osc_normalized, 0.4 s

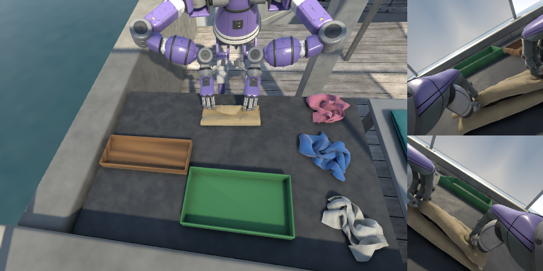R 483 -121 858, 27 9 -96, 96 0 27, 0, tips 16 49 120, 21 55 125, 4 54 124, -12 52 122. L 492 33 858, 27 -12 -96, -96 0 -27, 0, tips 16 -45 121, 22 -58 125, 4 -55 123, -13 -54 122. Base. Camera 1129 -38 1647, -52 -12 -85, -7 99 -11

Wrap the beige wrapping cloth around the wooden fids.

[0.127, 0.000, 0.006, 0.000, 0.097, 0.001, 1.00, 0.000, 0.000, 0.000, 0.000, 0.000, 0.000, 0.000, 0.000, 0.000, 0.000, 0.000, 0.000, 0.110, 0.001, 0.001, 0.006, 0.097, 0.000, 1.00, 0.000, 0.000, 0.000, 0.000, 0.000, 0.000, 0.000, 0.000, 0.000, 0.000, 0.000, 0.000, 0.000, 0.000, 0.000]
